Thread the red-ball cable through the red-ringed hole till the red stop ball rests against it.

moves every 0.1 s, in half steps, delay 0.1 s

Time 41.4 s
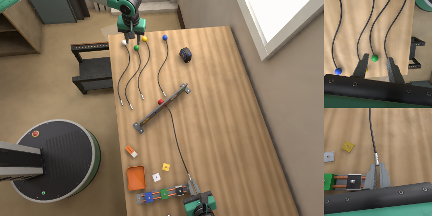C570 R549702238493573568594481529008e463646180 L483678392500600500401500511040e393622418

Re497530517
Re497534520
Re496532521
R498500496e497530524
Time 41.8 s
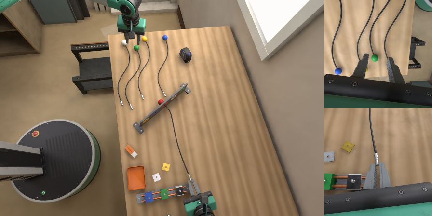C570 R549702238493573568594481529008e462652182 L483678392500600500401500511040e393622418

Re499528525
Re499528528
Re498528529
Re499524532
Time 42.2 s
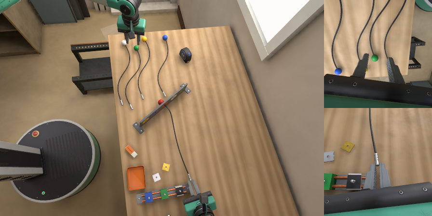C570 R550702238493573568594481529008e461659186 L483678392500600500401500511040e393622418

Re501522533
R498498496e501520533
Re501520536
Re502518539
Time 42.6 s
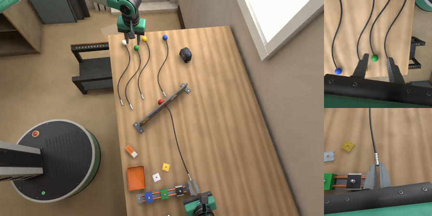C570 R549702238493573568594481529008e460664191 L483678392500600500401500511040e393622418

R485496498499504502500
R461492502498510503500
R439488504497514505500
R419486509498518508500
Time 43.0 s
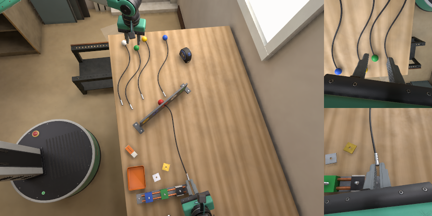C570 R544701239495573568595483525008e453674188 L483678392500600500401500511040e393622418

R408486512498524511500 L498498499
R403490516497528512500
R403490520498530511500
R404492523498532511500
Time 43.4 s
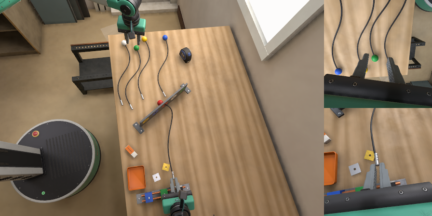C570 R526699242502575566599490507008e437687178 L483678392500600500401500511040e393622417

R403494527498532511500
R404496535499532509500
R406498538501534510500e432550507
R409500540501534510500e435550518
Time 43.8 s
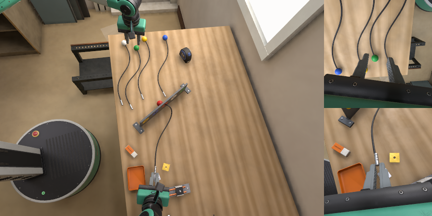C570 R506698248513576563599497484008e422697174 L483678392500600500401500511040e393622417

R413502545499534509500e441542520
R419502548500532507500e449536522
R425504553500530507500e454540537
R430506556500530507500e447554578
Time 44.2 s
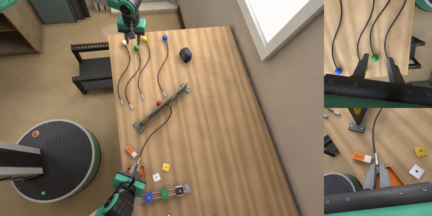C570 R488699258524577559592503460008e410706180 L483678392500600500401500511040e394622417

R433506560500530507500e434566622
R433508560500532507500e420562646
R440514555499528506500e417546642
R456524545497522505500e422528626
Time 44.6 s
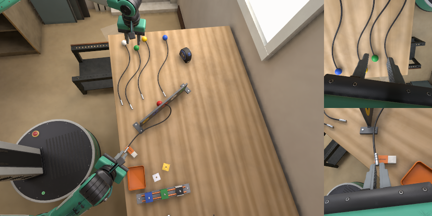C570 R474700271532578554580508440008e394718207 L483678392500600500401500511040e394622417

R471534536496516507500e433516602
R480538528496510507500e445506579
R487536520497506505500e457502558
R492528514498504503500e469500542
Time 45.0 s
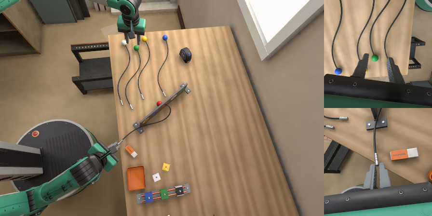C570 R469708278534581548573510432008e381720225 L483678392500600500401500511040e394622417

R495516509499504502500e482500526
Re494500513
R498502499
hold
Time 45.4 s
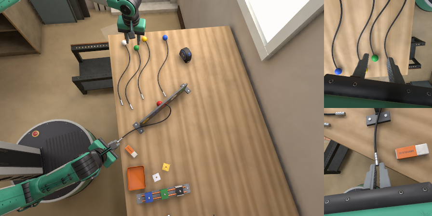C570 R468711280534582547571510430008e378720228 L483678392500600500401500511040e394622417

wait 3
R502498497
hold
hold
R499500497
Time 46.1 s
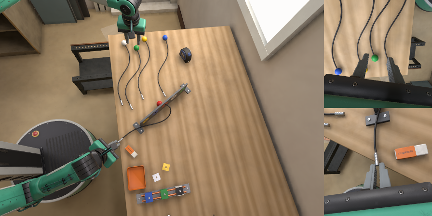C570 R468711280534582547571510430008e378720228 L483678392500600500401500511040e394622417

hold
L500498493500498500506
L506502471494490499500
L515506446490480496500
L523510425487472494500e523510481
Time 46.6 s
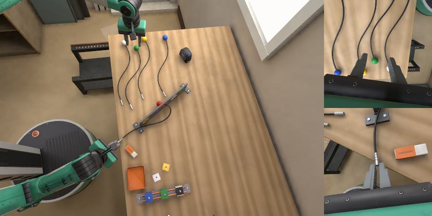C570 R468711280534582547571510430008e378720228 L485679387501600496400501503046e395624416

L529510415485468493500
L529510410485464493500
L529510407484464492500
L528512409484464492500
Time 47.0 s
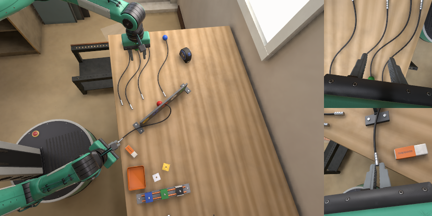C570 R468711279534582547571510430008e378720228 L491682368508599486403505478046e401627411

L528512412483466494500e526518474
L530516413483466494500e527516472
L532520417484464492500
L534528422485466493500
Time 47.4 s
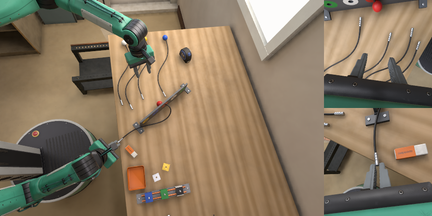C570 R468711279534581547571510430008e378720228 L498686350517596478412504452046e406631405

L535532428485466493500
L537540436485466493500
L536544445485470493500
L531538458488476493500
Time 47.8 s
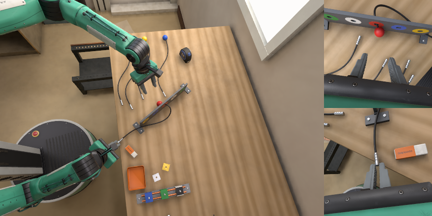C570 R468711279534581547571510430008e378720228 L506694336527592473426501432046e411638398

L522528471491482495500
L511512486495490497500
L501502494e506496494
Le504494498
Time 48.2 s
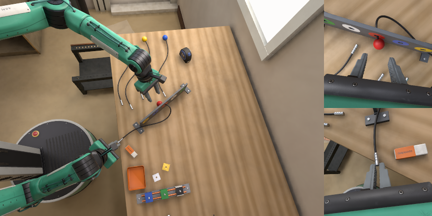C570 R468711279534581547571510430008e378720228 L509698332531591471433499426046e413641396

hold
L498500499500500500496
L506510494496500495500
L515520488490502489500
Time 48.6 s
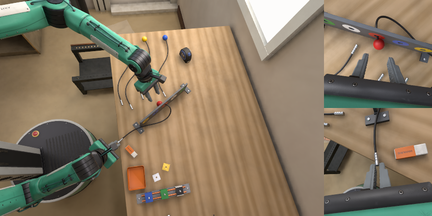C570 R468711279534581547571510430008e378720228 L510699332532590470432500426042e413642396

L518528485488502485500
L521530485486502484500
L520526482490502487500
L516518482494502491500
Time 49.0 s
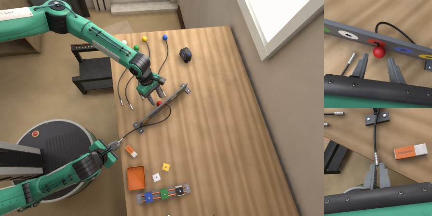C570 R468711279534582547571510430008e378720228 L514705328540583462431500427042e411649394

L511512486
L507506488
hold
L499498497
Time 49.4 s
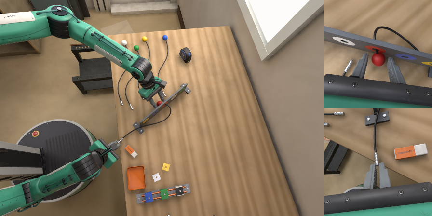C570 R468711279534581547571510430008e378720228 L516707326541582461431500428042e412651391

L498498499500498500483
hold
hold
hold
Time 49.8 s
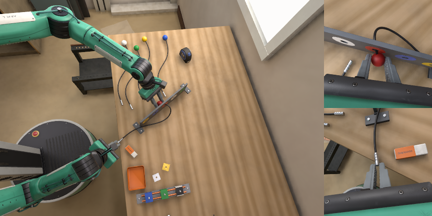C570 R468711279534581547571510430008e378720228 L516708326541582461432500427029e413651391

L497496501500502500500
L499494502509504505495
L501492503518506513500
R498498499 L502490501525508517500
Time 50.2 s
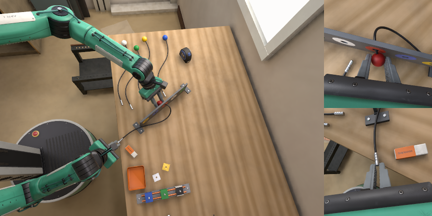C570 R468711279534582547571510430008e378720228 L517707326535587466429501430028e415648389

L501490503528510520500
L500488504530510521500e546456444
L500488504530510521500
L501488506530510521500
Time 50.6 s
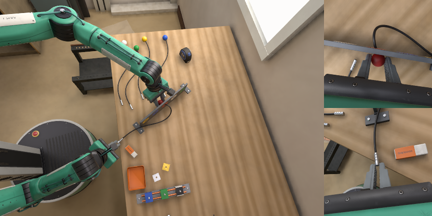C570 R468711279534581547571510430008e378720228 L517706327521596482424504435028e423640379

L500490504530510521500
L500488504525508517500
R497498501500500500520 L500490504519506514500
R497498501 L498492503512504507500
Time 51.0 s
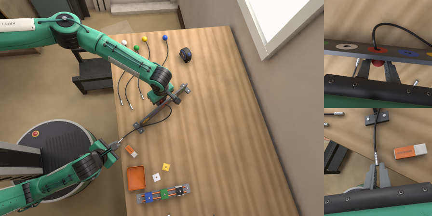C570 R468711279534581547571510430020e378720228 L517704328507600498419504441028e429635366

L497496501
hold
R498496499
R491482495501498494500e489498514
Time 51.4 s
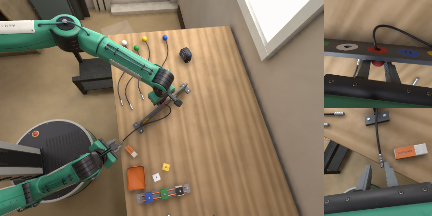C570 R468711279534582547571510430028e378720228 L517704328506600500419505442028e430635365

R487464490506494487500e476498523
R493442489509492477500e485498512
R505424489509492470500e508502495
R516412493509490466500e528502489
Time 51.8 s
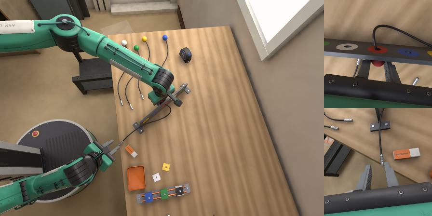C570 R468700277544573553575503434028e375720230 L517704328506600500419505442028e430635365

R524408496509488466500e540500492
R522422499510490473500e538496495
R514442499507494481500e528496496
R507468500505496489500e515498498
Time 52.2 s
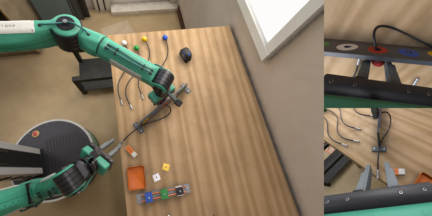C570 R472683276553559560579490440028e383719229 L517704328506600500419505442028e430635365

Re507500500
hold
hold
R497498501
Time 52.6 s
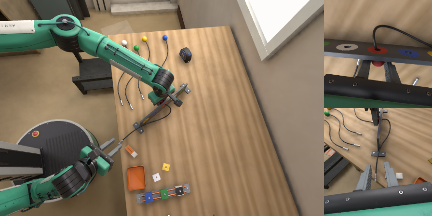C570 R473682276554559561579490440028e383719229 L517704328506600500419505442028e430635365

hold
R496498502
L498498503
R496498502
hold
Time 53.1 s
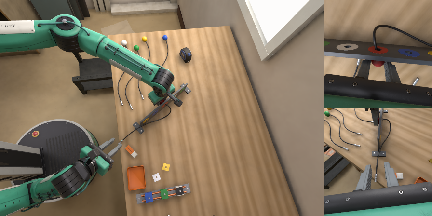C570 R472682277554559561579490440028e383719229 L518704328506600500419505442028e429635365

hold
hold
L497498501500500500510
hold
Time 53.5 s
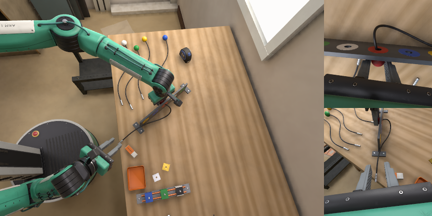C570 R472682277554559561579490440028e383719229 L518704328506600500419505442039e429635365

hold
hold
L493494503497500498505
L488486509491498495500
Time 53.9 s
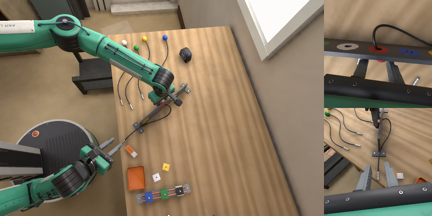C570 R472682277554559561579490440028e383719229 L517704329506600499419505442043e429635366

L484480518488496493506
L480476521485496491500
L478470524480498487500
L476458523476496485500e460496581
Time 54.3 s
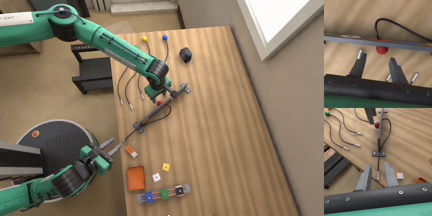C570 R472682277554559561579490440028e383719229 L514699333514598488421504439049e423635381

L477450526473494483500
L477444521471494482500
L481450519473496486500
L484460514479498489500
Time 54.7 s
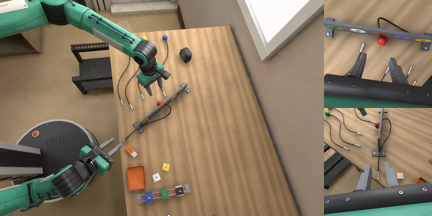C570 R472682277554559561579490440028e383720229 L509688338526592470423501436049e413636397

L490476508488498493500
L496488502495498497500
hold
hold
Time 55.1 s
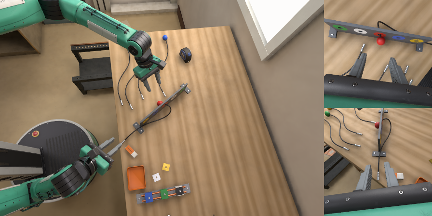C570 R472682277554559561579490440028e383720229 L509685339530589466424500435049e410636401

L497500498
hold
hold
hold
hold
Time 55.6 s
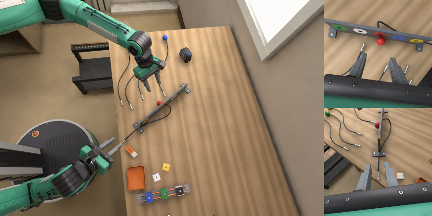C570 R472682277554559561579490440028e383720229 L508685339529589466424500435049e410636401

hold
hold
hold
hold
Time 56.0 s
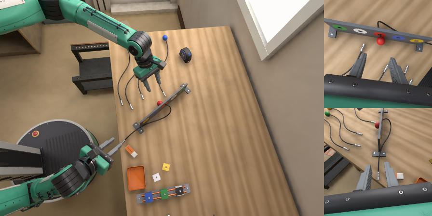C570 R472682277554559561579490440028e383720229 L508685339529589466424500435049e410636401

hold
hold
hold
hold
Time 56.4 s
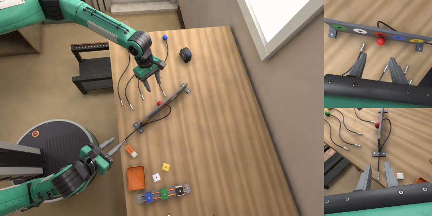C570 R472682277554559561579490440028e383720229 L508685339529589466424500435049e410636401

done
